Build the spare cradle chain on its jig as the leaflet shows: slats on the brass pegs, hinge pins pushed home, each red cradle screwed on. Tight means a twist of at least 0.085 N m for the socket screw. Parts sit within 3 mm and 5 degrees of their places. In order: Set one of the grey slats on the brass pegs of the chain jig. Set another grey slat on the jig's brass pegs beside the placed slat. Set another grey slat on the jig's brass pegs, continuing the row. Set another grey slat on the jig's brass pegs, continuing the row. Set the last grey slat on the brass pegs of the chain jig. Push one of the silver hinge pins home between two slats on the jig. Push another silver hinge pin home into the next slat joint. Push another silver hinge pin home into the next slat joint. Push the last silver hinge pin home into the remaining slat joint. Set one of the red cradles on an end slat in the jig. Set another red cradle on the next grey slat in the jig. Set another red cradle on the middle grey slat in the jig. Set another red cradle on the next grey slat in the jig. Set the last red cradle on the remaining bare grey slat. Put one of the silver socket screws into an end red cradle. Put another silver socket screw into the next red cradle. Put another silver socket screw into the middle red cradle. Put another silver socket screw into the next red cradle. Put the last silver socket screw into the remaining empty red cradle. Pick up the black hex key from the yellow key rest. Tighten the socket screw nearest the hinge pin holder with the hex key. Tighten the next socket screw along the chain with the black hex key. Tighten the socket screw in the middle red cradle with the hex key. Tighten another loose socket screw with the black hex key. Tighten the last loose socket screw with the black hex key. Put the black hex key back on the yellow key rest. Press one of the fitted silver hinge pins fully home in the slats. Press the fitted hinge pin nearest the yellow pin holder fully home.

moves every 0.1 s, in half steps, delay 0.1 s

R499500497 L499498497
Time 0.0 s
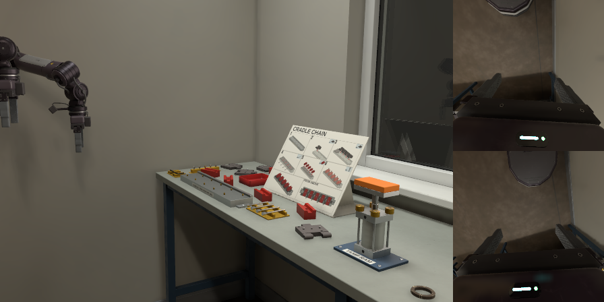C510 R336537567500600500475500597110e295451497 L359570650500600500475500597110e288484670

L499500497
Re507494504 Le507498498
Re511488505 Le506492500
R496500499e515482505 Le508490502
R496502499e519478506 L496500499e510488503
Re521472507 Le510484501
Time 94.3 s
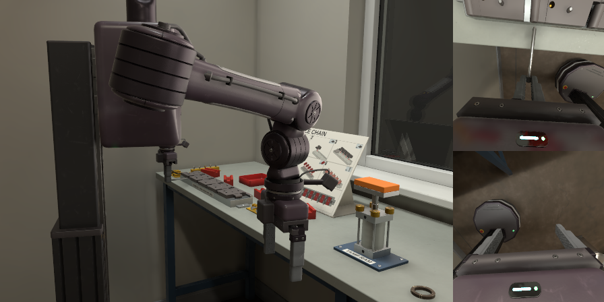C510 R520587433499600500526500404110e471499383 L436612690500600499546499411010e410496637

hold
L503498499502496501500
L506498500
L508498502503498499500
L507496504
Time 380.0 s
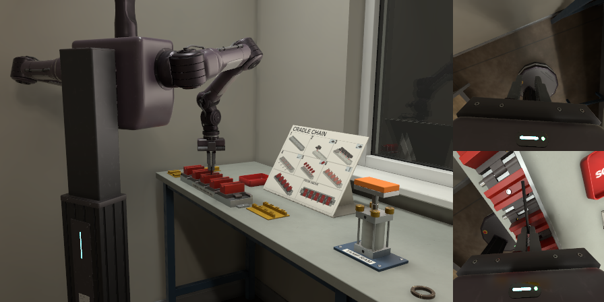C510 R482597679500600501598500519004e515482627 L370587693500600500600500506026e306496663

R499498496500396500500e497504503
R499498496500396500500e494500505
R499500496500396500500e497504503
R499498496500396500500e502508501
R499498496500400500500
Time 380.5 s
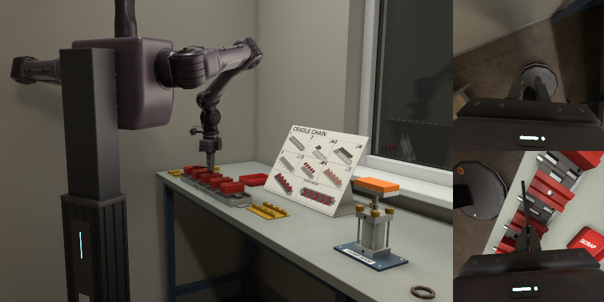C510 R482597678500600500537500593004e515482627 L369587693500600500600500506026e306496663

R499500496500422500500e492492504
R499500496500448500500
R501498496500474500500
hold
hold
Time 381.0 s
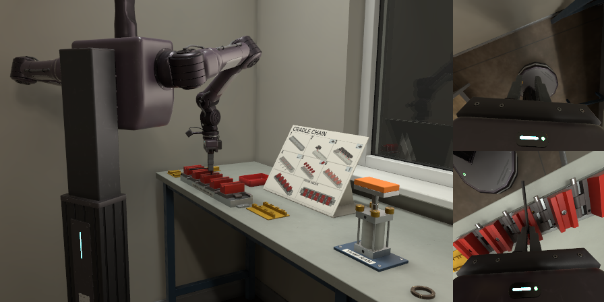C510 R482597678500600500485500599004e514481628 L369587693500600500600500506026e306496663

R501500496
R501502496
R501504496
R501504496
R501504498
R501506496
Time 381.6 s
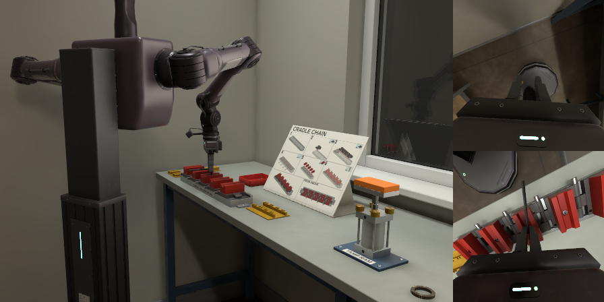C510 R482598678500600500485500599004e514481628 L369587693500600500600500506026e306496663

hold
R501502496
hold
hold
R501500498500544500500
R501500498500588500500
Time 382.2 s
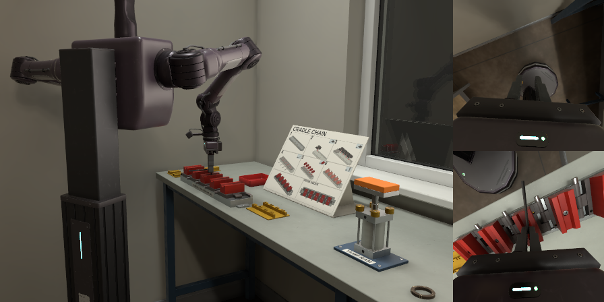C510 R482598678500600500485500599004e514482628 L369587693500600500600500506026e306496663

R503500499502602501500
R503500499502604501500
R503500499500606500500
R503500499500604500500
R503500499500604500500
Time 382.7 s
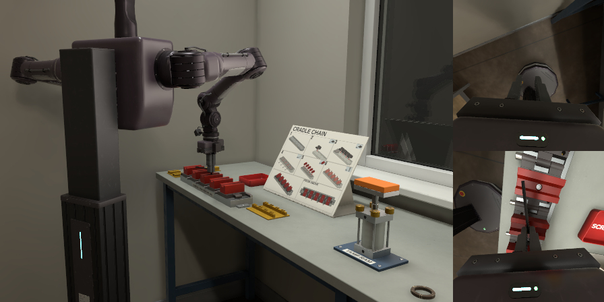C510 R482598679500600501577499564004e518490626 L369587693500600500600500506026e306496663

R503500497500604500500
R503500497502604501500e507524498
R501500496502604501500
R501500496500604500500
R501500496499604502500
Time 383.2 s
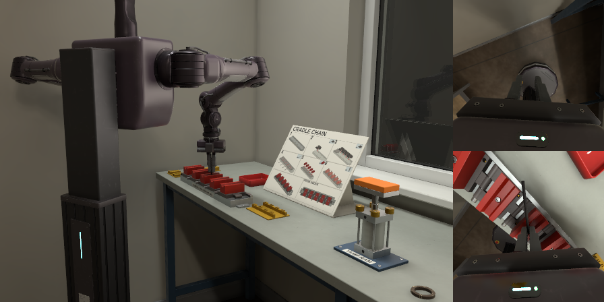C510 R483598679501600501595499470004e521498623 L369587693500600500600500506026e306496663

R501500496500604500500
R501500496500604500500e501516496
R501500496500604500500e497504503
R499500496500604500500e497502501
R499500496500604500500e497500501
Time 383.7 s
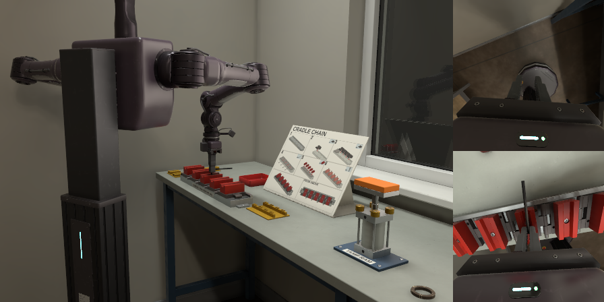C510 R483598678501600500537499407004e522503622 L369587692500600500600500506026e306496663

R499500496502604501500e500502500
R499500496502604501500e500498500
R497500497500604500500e497502501
R497500497499604502500e497498503
R497500497502604501500
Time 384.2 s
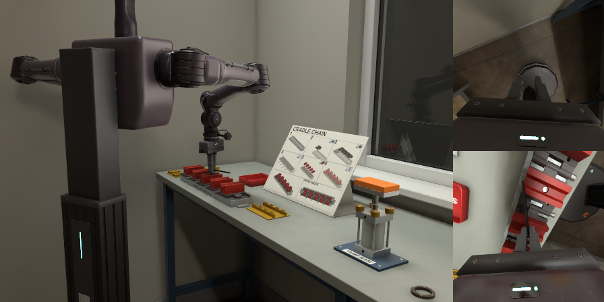C510 R483598677501600499434500425004e522503622 L369587693500600500600500506026e306496663

R497500497502604501500e500502500
R499500497499604502500e500498500
R499500497500602500500e497496503
R498500499500600500500
R498500499502578501500e501510498
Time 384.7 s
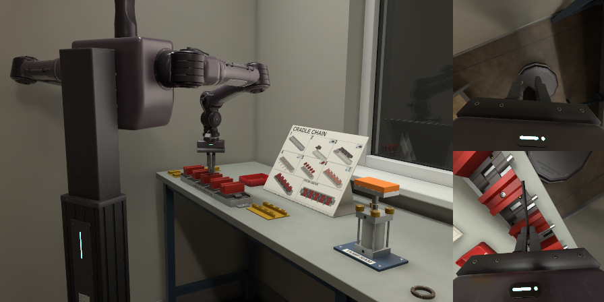C510 R482598677500600499401500513004e522503622 L369586693500600500600500506026e306496663

R501498498502550501500
R501492498502526501500
R501486498500502500500
R501486498500456500500
R501494496500416500500
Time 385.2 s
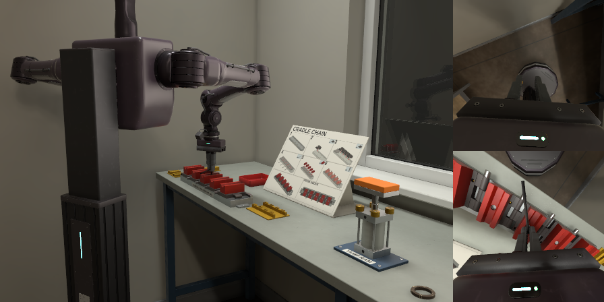C510 R482597678499600499410500543004e523504621 L370587693500600500600500506026e306496663

R503498497500400500500e493474510
R503498497500396500500
R503498497500394500500
R503500497500396500500e493474510
R503500499500396500500
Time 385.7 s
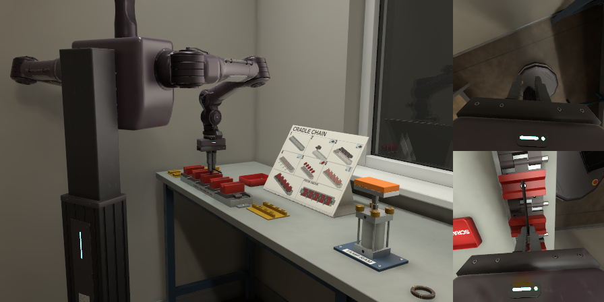C510 R483597677500600499415500447004e522497623 L369587693500600500600500506026e306496663

R502498501500396500500
R502498501500396500500
R503500499500396500500
R501498498502396501500
R501498498502396501500
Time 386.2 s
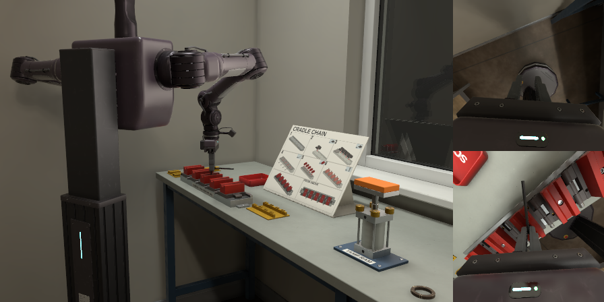C510 R483597678501600499499499400004e519491625 L369587693500600500600500506026e306496663

R500498500500396500500e482468511
R500498500500396500500
R498498499500396500500
R499500497500396500500e489494507
R499500497500396500500e497502503
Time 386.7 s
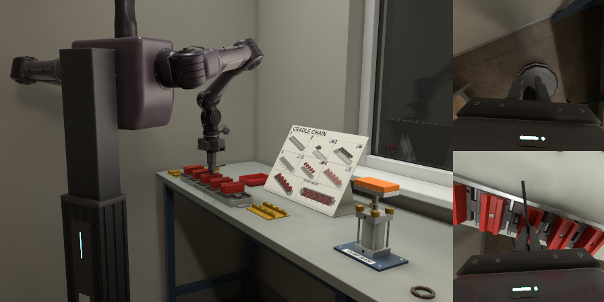C510 R483597679501600500583499444004e515483627 L369587693500600500600500506026e306496663

R501500498500396500500e497496501
R499498497500396500500e500500500
R497498497500396500500e499506502
R497500497500396500500e497502503
R499500496500396500500e500500500
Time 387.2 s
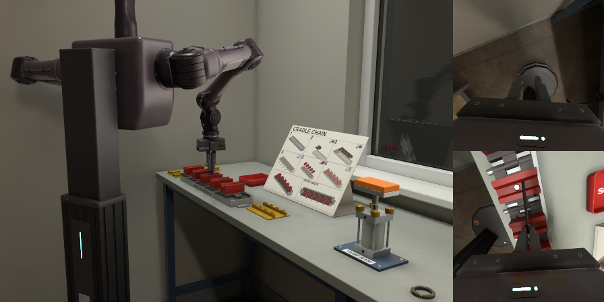C510 R482597679500600501595499530004e515483627 L369587693500600500600500506026e306496663

R499498496500396500500e500500500
R499498496499396502500e503502499
R499498496499394502500e499504502
R501500496500400500500e499506502
R501500496500422500500
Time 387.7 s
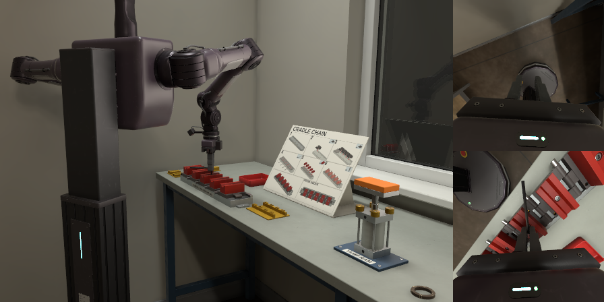C510 R482597678499600500526500597004e515483627 L369587693500600500600500506026e306496663

R499498496500448500500
R499496496500474500500
R501498496
hold
hold
R501502498
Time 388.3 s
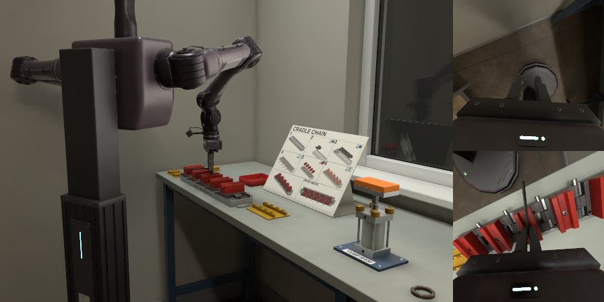C510 R482597678499600500484500599004e514481627 L369587693500600500600500506026e306496663

R501502498
R501504498
R501504498
R501504496
R501506496
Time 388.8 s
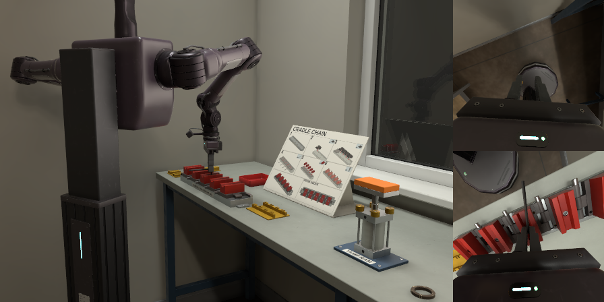C510 R482598678499600499484500599004e514482628 L369587693500600500600500506026e306496663

hold
R501504498
hold
hold
R503500499502544501500
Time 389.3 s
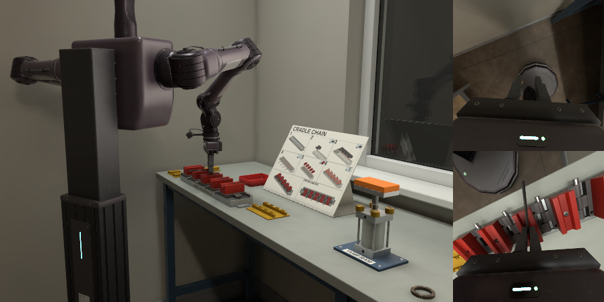C510 R482599678499600499484500599004e514482628 L369587692500600500600500506026e306496663

R502500501502588501500
R502500501500604500500
R503500499501606498500
R503500499501606498500
R503500499500606500500
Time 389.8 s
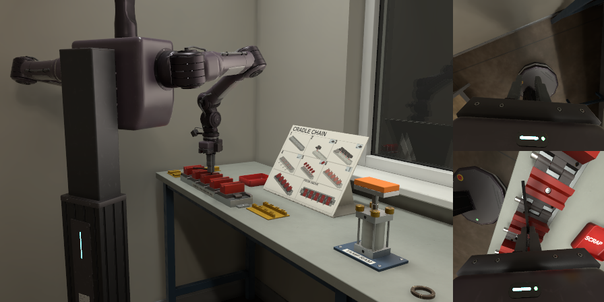C510 R482599678500600501562500579004e518489626 L369587693500600500600500506026e306496663

R503500499500604500500
R503500497502604501500
R501500496502604501500
R501500496500604500500
R501500496500604500500e501522498
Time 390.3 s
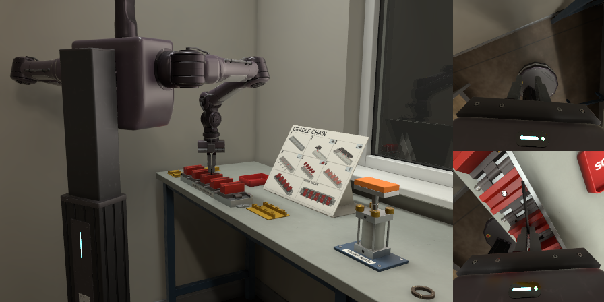C510 R483599679500600501600500491004e521498623 L370587693500600500600500506026e306496663

R501500496500606500500
R501500496500604500500
R501500496500604500500e498514499
R501500496499604502500e497504501
R499500496500604500500e497500501
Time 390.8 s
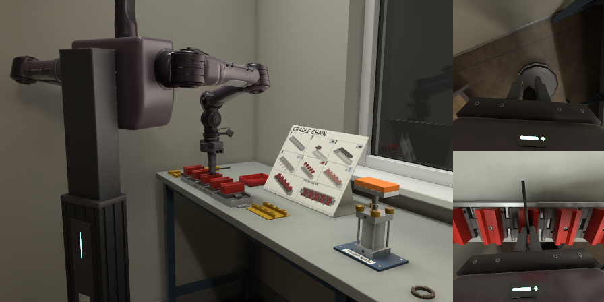C510 R483599678501600500546499411004e522503622 L370586693500600500600500506026e306496663

R499500496500604500500e497502503
R499500496500604500500e497498503
R499500496502606501500e499498502
R499500497502606501500e500500500
R499500497500604500500e497506501
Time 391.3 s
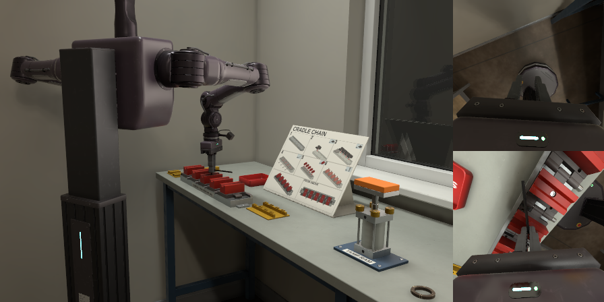C510 R483599678501600499450500413004e522503622 L369587693500600500600500506026e306496663

R499500497500604500500e497500503
R499500497502604501500e499500502
R499500497502604501500e500506500
R498500499502606501500e497504503
R498500499500600500500
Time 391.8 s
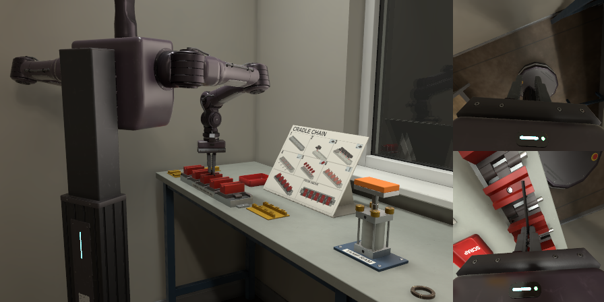C510 R483599677500600499400500495004e522503622 L369586693500600500600500506026e306496663

R498500499500578500500
R501498498502552501500
R501492498502526501500
R501486498502500501500
R501486498500456500500e499480504
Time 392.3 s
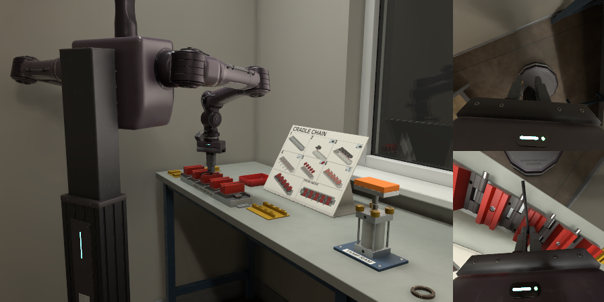C510 R482598677499600499411500546004e523506621 L369587693500600500600500506026e306496663

R501494496500416500500e495474509
R503498497500398500500
R503500497500396500500e493472508
R503500497500396500500
R503498499500396500500
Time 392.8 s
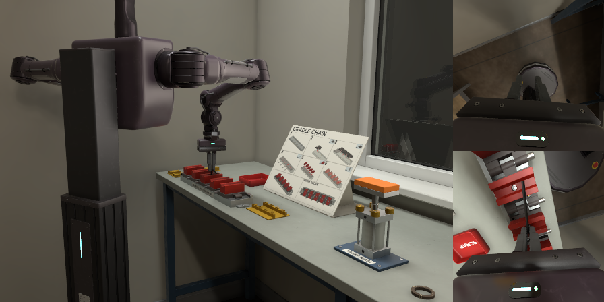C510 R483597677500600499403500475004e522500622 L369587693500600500600500506026e306496663

R503498499500396500500e490470512
R503498499500396500500
R502498501500396500500
R501500498500396500500
R501498498502396501500
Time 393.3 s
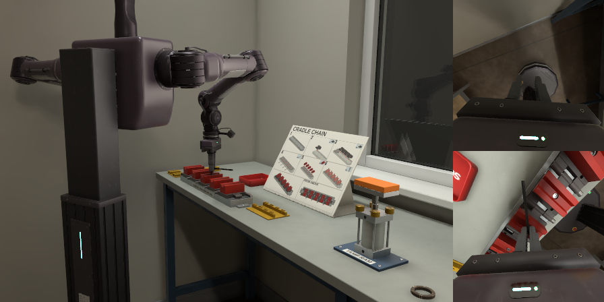C510 R483597678501600499478499403004e520492625 L369587693500600500600500506026e306496663

R500498500502396501500
R500498500500396500500
R501498498500396500500
R500498500500396500500
R498500499500396500500
